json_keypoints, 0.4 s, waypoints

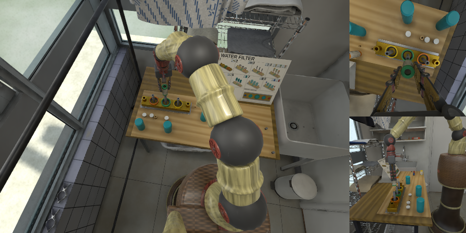R 667 291 209, 0 0 -100, -17 98 0, 35. Base. Camera 43 199 1070, 44 2 -90, 5 -100 0
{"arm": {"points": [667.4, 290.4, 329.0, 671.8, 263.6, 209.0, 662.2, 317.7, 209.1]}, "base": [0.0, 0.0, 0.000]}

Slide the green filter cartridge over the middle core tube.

{"arm": {"points": [653.3, 288.2, 321.1, 654.6, 278.7, 201.0, 651.1, 298.5, 201.1]}, "base": [0.1, 0.1, 0.000]}
